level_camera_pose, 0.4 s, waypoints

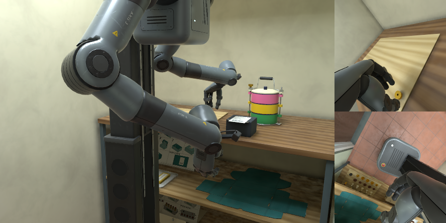R 157 358 879, 46 36 81, -38 91 -18, 35, tips 17 21 124, 26 72 125, 6 73 124, -15 73 121. L 242 295 1493, 0 100 -1, 58 -1 -81, 32, tips 17 -23 124, 26 -71 125, 6 -71 124, -13 -40 67. Base. Camera 1244, 0 21 98, 100 1 0
R539589470546536581462591482035t500500500i500500500m500500500r500500500 L560574623500600499558499419032t500500500i500500500m500500500r500500500 B500500500

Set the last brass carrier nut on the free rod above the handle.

L554588627500600499564499423032i500501500
